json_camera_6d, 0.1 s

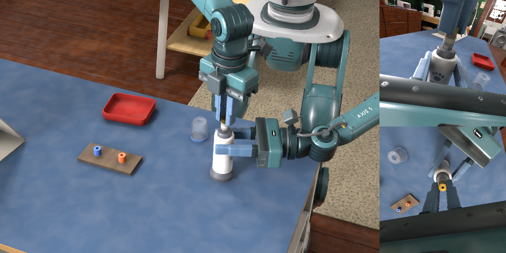R 72 -20 1261, -2 79 61, 73 42 -53, 14. L 64 31 1300, -100 -2 1, 2 -61 79, 40. Camera 913, 2 -79 -61
{"right": {"position": [0.072, -0.020, 1.261], "rotation": [0.679, -0.437, 0.590, 0.734, 0.424, -0.531], "gripper": 0.014}, "left": {"position": [0.064, 0.031, 1.300], "rotation": [0.012, -0.791, -0.612, 0.018, -0.612, 0.791], "gripper": 0.040}}

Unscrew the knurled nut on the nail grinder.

{"right": {"position": [0.072, -0.020, 1.261], "rotation": [0.299, -0.577, 0.760, 0.954, 0.193, -0.229], "gripper": 0.000}, "left": {"position": [0.064, 0.031, 1.300], "rotation": [0.012, -0.791, -0.612, 0.018, -0.612, 0.791], "gripper": 0.001}}
